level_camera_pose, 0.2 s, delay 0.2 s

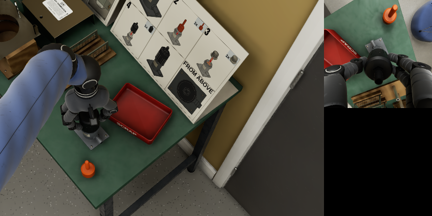R -97 1272 565, 0 100 0, -98 0 -22, 46, tips 0 -36 176, 15 32 178, -15 33 178. Base. Camera 1376, 7 90 43, 100 -8 0
R476818391500600500402500478046t500500500i500500500m500500500 B500500500

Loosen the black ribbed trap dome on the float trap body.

R476817391500600499457500410031t500524492i500483495m500482495
